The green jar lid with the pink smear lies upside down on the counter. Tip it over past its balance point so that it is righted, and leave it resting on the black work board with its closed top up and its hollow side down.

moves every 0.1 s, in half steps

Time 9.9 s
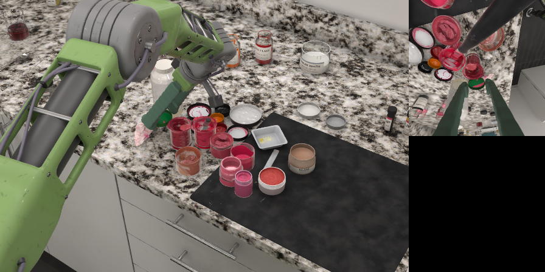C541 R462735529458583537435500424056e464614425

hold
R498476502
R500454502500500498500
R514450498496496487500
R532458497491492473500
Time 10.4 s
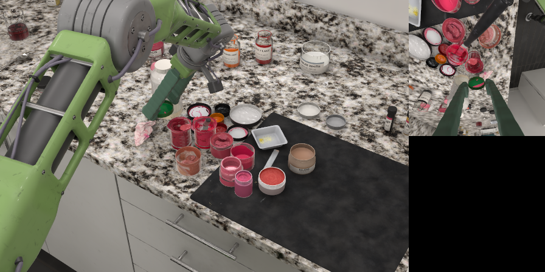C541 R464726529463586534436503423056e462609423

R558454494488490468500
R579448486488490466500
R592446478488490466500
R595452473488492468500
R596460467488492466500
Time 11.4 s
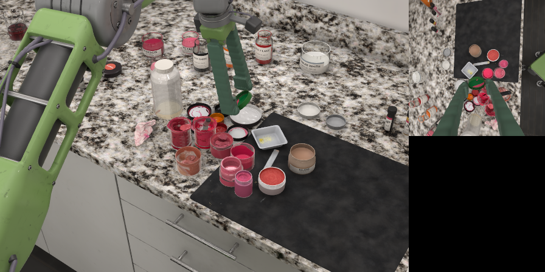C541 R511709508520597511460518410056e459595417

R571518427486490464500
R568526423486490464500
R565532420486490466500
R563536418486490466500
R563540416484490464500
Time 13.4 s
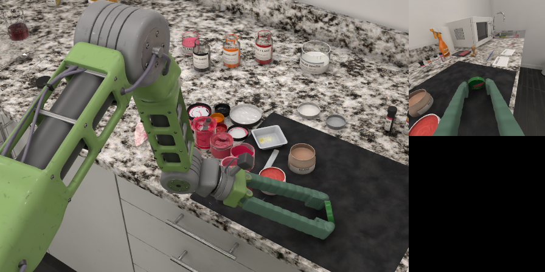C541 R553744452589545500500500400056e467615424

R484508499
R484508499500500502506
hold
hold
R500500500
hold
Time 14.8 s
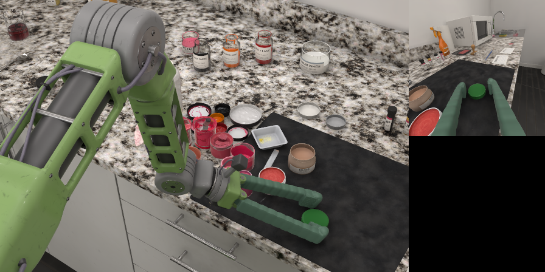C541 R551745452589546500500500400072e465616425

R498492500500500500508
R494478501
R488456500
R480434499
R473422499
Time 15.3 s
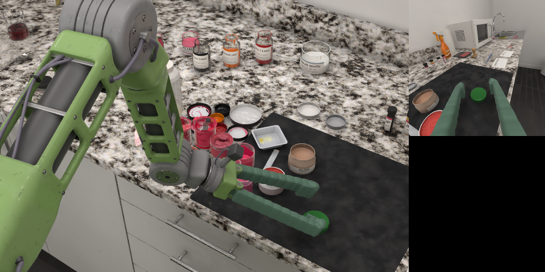C541 R549738452589546500500500400080e462607423

R469420499
R474430501
R480448499
R488468500
hold
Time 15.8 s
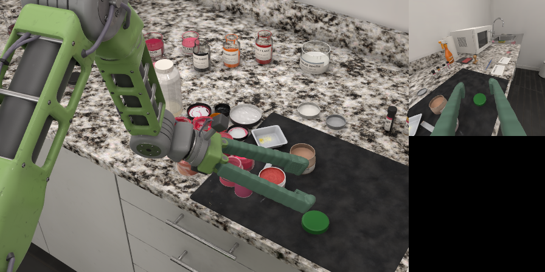C541 R542719452589546501500500400080e455592417

hold
hold
hold
hold
R500500500
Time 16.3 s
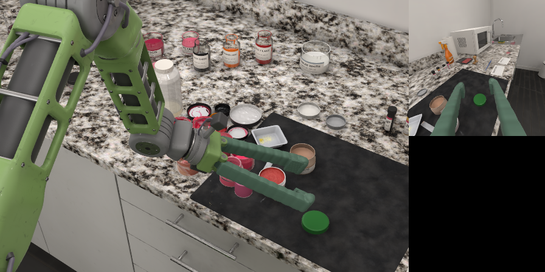C541 R542719452589546500500500400080e455592417

hold
hold
hold
hold
hold
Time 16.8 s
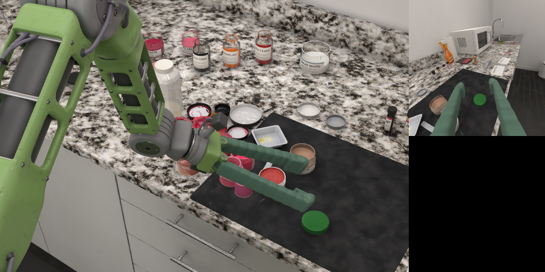C541 R542719452589546500500500400080e455592417

done
